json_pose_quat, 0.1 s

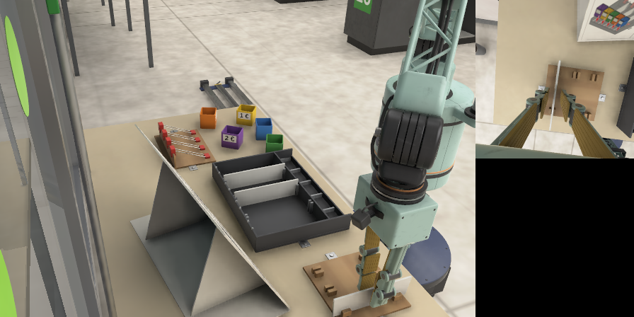R 674 663 56, 0 0 -100, 0 -100 0, 32. Camera 1158 1164 754, -30 -79 -53, -94 35 1
{"arm": {"position": [0.674, 0.663, 0.056], "rotation": [0.000, -1.000, 0.002, 0.001], "gripper": 0.032}}

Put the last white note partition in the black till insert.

{"arm": {"position": [0.673, 0.663, 0.056], "rotation": [0.003, -1.000, 0.002, -0.001], "gripper": 0.000}}
